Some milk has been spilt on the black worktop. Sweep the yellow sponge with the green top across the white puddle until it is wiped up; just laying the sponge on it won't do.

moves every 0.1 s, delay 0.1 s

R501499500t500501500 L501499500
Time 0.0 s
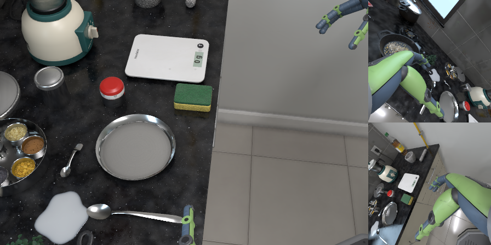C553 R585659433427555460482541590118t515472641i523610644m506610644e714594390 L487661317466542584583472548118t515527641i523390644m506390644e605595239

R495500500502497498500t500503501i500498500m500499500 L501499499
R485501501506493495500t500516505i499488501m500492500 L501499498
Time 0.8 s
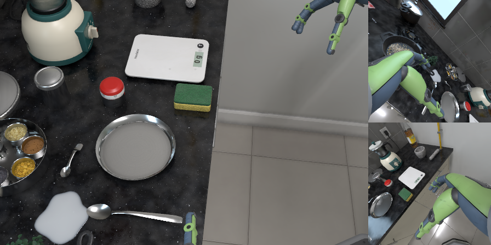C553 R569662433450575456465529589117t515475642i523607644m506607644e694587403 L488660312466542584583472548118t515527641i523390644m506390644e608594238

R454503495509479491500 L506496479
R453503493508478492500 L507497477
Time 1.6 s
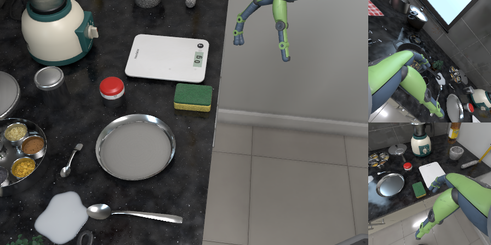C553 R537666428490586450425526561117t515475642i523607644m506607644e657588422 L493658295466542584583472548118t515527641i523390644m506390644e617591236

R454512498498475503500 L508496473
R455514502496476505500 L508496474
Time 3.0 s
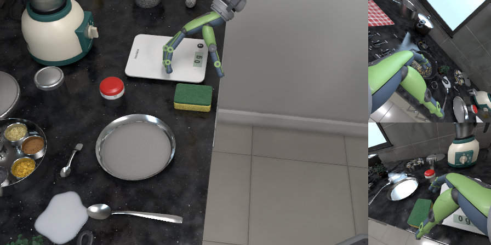C553 R506696442492572432401500512117t515475642i523607644m506607644e620621453 L497656278466542584583472548118t515527641i523390644m506390644e626589234

hold
hold
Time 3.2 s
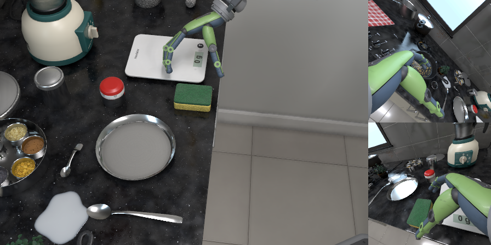C553 R507696442492572431401500512117t515475642i523607644m506607644e621621453 L497656278466542584583472548118t515527641i523390644m506390644e626589234

hold
hold
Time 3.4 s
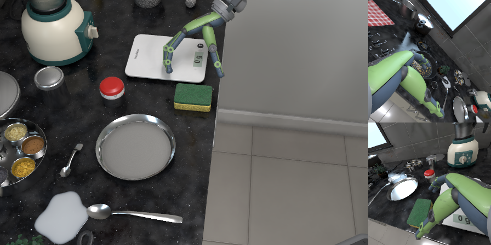C553 R507696442492572431401500512117t515475642i523607644m506607644e621621453 L497656278466542584583472548118t515527641i523390644m506390644e626589234

R501498498 L502499499
hold
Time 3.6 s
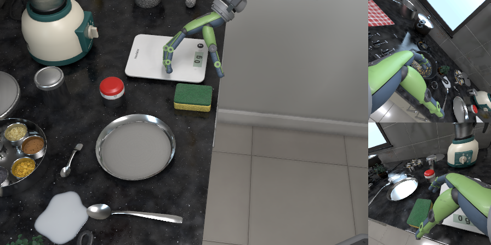C553 R507696442492572431401500512117t515475642i523607644m506607644e621621453 L497656278466542584583472548118t515527641i523390644m506390644e626589234

hold
hold
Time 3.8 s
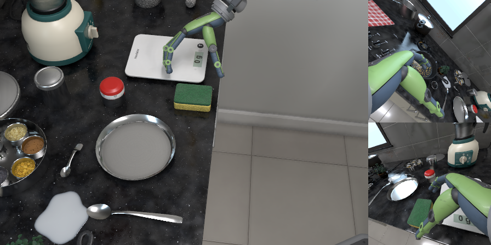C553 R507696441492572431401500512117t515475642i523607644m506607644e621621453 L497656278466542584583472548118t515527641i523390644m506390644e626589234

R501500498 L501499499
R500507493
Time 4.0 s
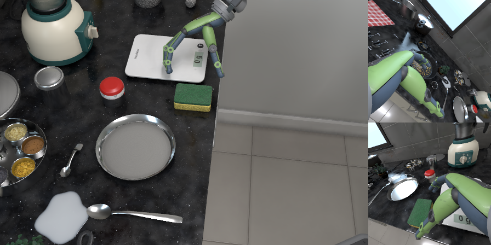C553 R507696441492572431401500512117t515475642i523607644m506607644e621621453 L497656278466542584583472548118t515527641i523390644m506390644e626589234

R499516486
R498524481500499500500
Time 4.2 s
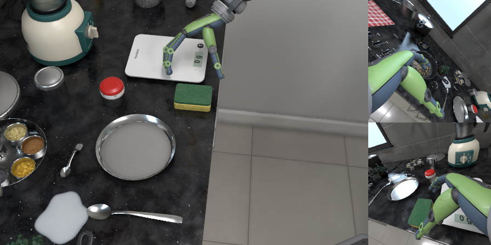C553 R506698440492572432401500512117t515475642i523607644m506607644e620622453 L497656278466542584583472548118t515527641i523390644m506390644e626589234

R498527478t500503501i500497500m500497500
R498525480i500499500m500499500
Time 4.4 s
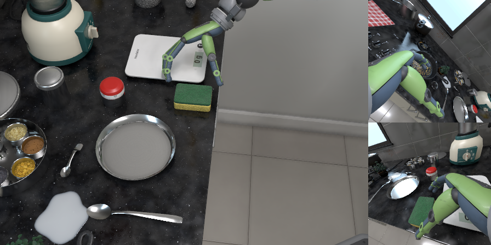C553 R506704435492572431401500511114t515477642i523606644m506606644e619623453 L497656278466542584583472548118t515527641i523390644m506390644e626589234

R499519483t500506502i500497501m500498500
R500512490t500499500i500498500m500498500
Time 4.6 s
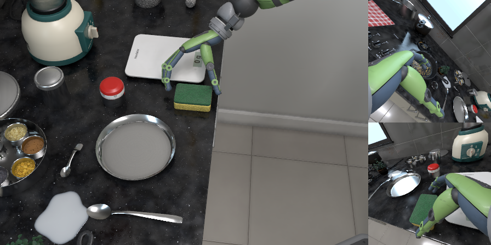C553 R505707433492572431401500511112t515479643i523605644m506605644e618624454 L497656278466542584583472548118t515527641i523390644m506390644e626589234

hold
R501501498t500497499
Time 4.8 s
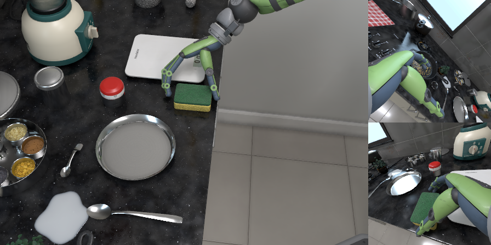C553 R505708432492572431401500511112t515477643i523604644m506604644e618625454 L497656278466542584583472548118t515527641i523390644m506390644e626589234

Rt500501500i500498500m500497500
Rt500507500i500493500m500492500
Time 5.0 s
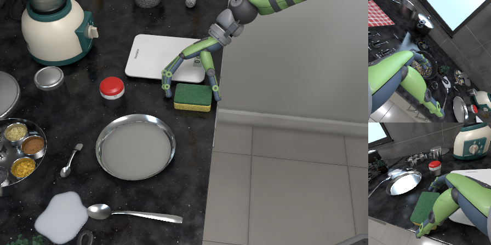C553 R505708432492572431401500511111t515477643i523603644m506603644e618625454 L497656278466542584583472548118t515527641i523390644m506390644e626589234

Rt500508503i500488500m500488500
Rt500511500i500489500m500488500
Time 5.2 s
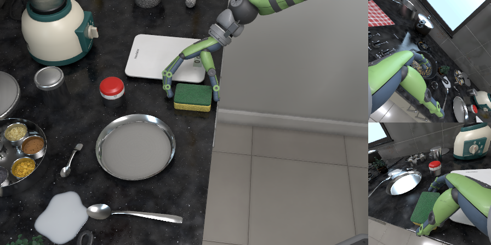C553 R505708432492572431401500511095t515484645i523594644m506593644e618625454 L497656278466542584583472548118t515527641i523390644m506390644e626589234

Rt500508499i500495500m500495500
Ri500496500m500496500
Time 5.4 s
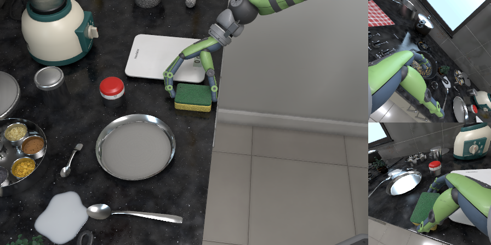C553 R505708432492572431401500511088t515489644i523591644m506591644e618625454 L497656278466542584583472548118t515527641i523390644m506390644e626589233

hold
hold
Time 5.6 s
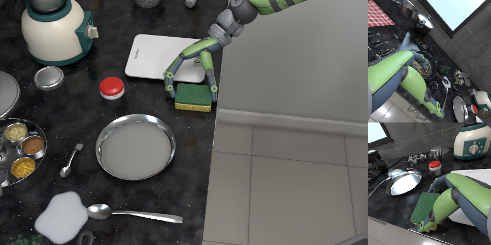C553 R505708432492572431401500511089t515486643i523590644m506590644e618625454 L497656278466542584583472548118t515527641i523390644m506390644e626589234

Rt500507500
Rt500507502
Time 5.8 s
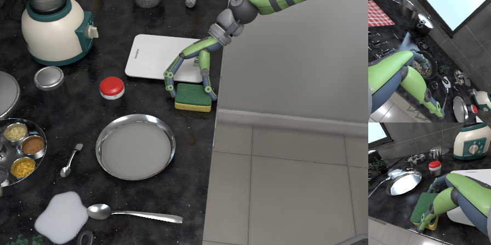C553 R505708432492572431401500511086t515488642i523589644m506590644e618625454 L497656278466542584583472548118t515527641i523390644m506390644e626589234

Rt500504502i500498500
Rt500506502i500496500m500497500
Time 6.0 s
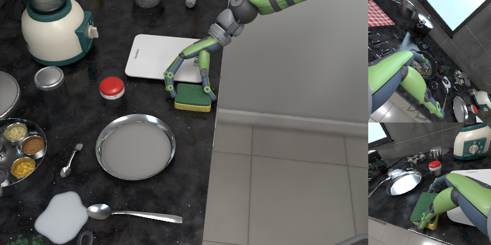C553 R505708432492572431401500511085t515490643i523589644m506590644e618625454 L497656278466542584583472548118t515527641i523390644m506390644e626589234

hold
hold
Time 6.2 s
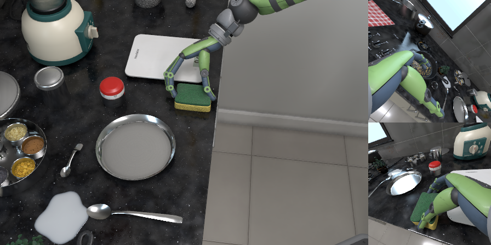C553 R505708432492572431401500511083t516491643i523588644m506589644e618625454 L497656278466542584583472548118t515527641i523390644m506390644e626589234

hold
R500491498i500497499
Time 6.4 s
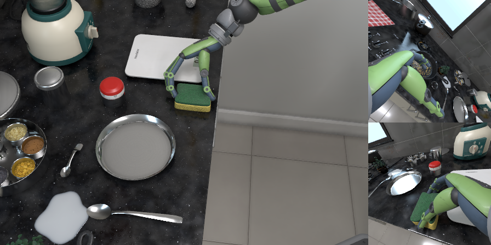C553 R505708432492572431401500511082t516491644i523587644m506589644e618625454 L497656278466542584583472548118t515527641i523390644m506390644e626589234

R498482495
R493472489500501500500t500505501i500497500
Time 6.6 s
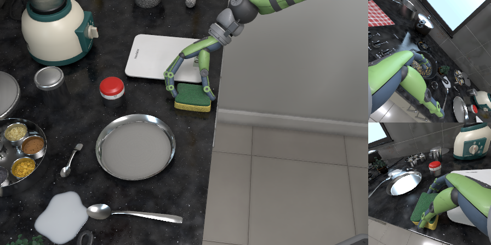C553 R505705431492572431401500511080t515492644i523586643m506589644e618624453 L497656278466542584583472548118t515527641i523390644m506390644e626589234

R488466483500503500500
R481462474500508500500m500497499
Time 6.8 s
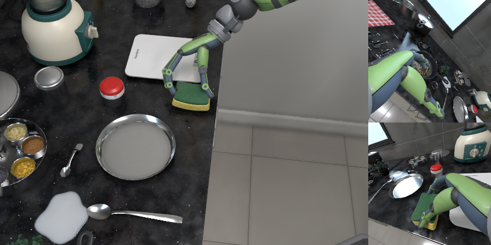C553 R503701429492572431401500512079t516493644i523586644m506589644e618621451 L497656278466542584583472548118t515527641i523390644m506390644e626589233

R475461465500513500500t500505501i500497500m500496499
R470465457501517500500
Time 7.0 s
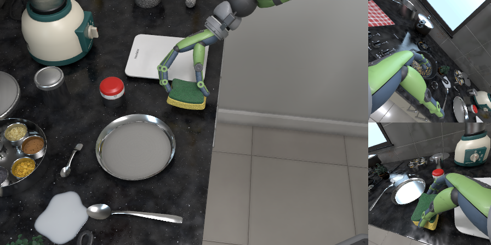C553 R499695424488572432402500518078t516494644i523585644m506588643e617617447 L497656278466542584583472548118t515527641i523390644m506390644e626589233

R466472452501520501500t499503501
R464480449500522501500m500497500
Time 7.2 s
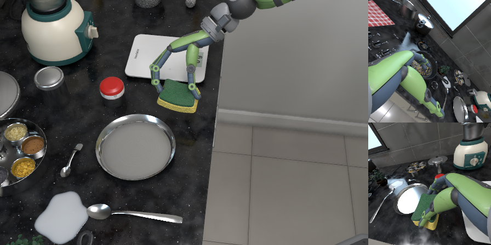C553 R493690417481573434404500529077t515494644i523585644m506587643e616613441 L497656278466542584583472548118t515527641i523390644m506390644e626589233

R464488449500523501500
R468492454500522500500t500502500i500499500
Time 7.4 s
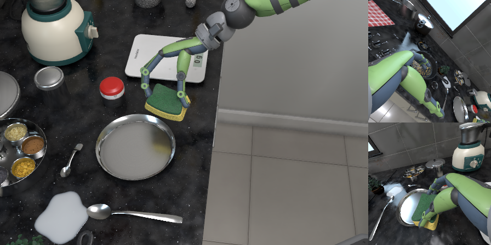C553 R485688407470572438410500544077t515494644i523585644m506587644e613610434 L497656278466542584583472548118t515527641i523390644m506390644e626589234

R473495460500520500500t500501500
R476497465501518501500
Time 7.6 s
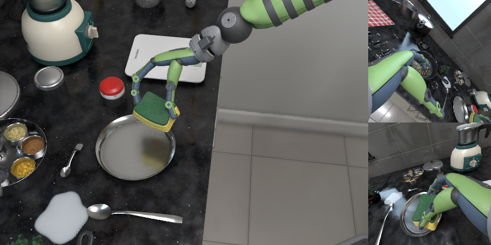C553 R481687402465572440414501551077t515494644i523585644m506587644e609607425 L497656278466542584583472548118t515527641i523390644m506390644e626589234

R478498468501516501500
R479499469501516501500m500498500
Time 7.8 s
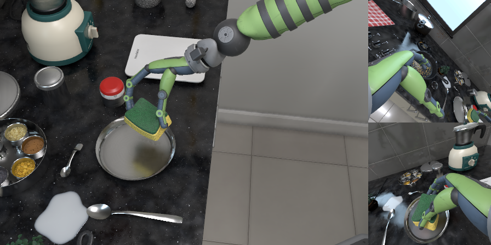C553 R476687396458572445421500561078t515493643i523585644m506587644e606605416 L497656278466542584583472548118t515527641i523390644m506390644e626589234

R480498470500515500500
R479498469500516500500
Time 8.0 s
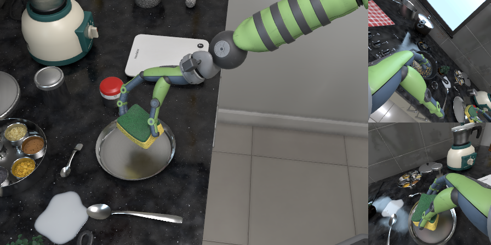C553 R473688392455572448425501566078t515493643i523585644m506587644e603604405 L497656278466542584583472548118t515527641i523390644m506390644e626589234

R478498468500516500500i500499500
R477498466501517500500e482515398
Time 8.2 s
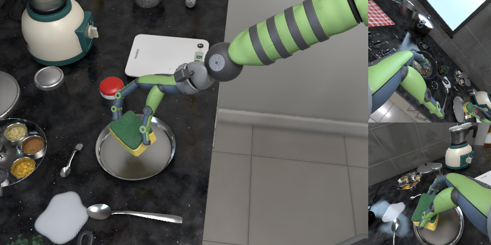C553 R468688386450572453433501574078t515493643i523585644m506587644e600604391 L497656278466542584583472548118t515527641i523390644m506390644e626589234

R475497464501517501500e483527391
R473497462501519501500e483542385
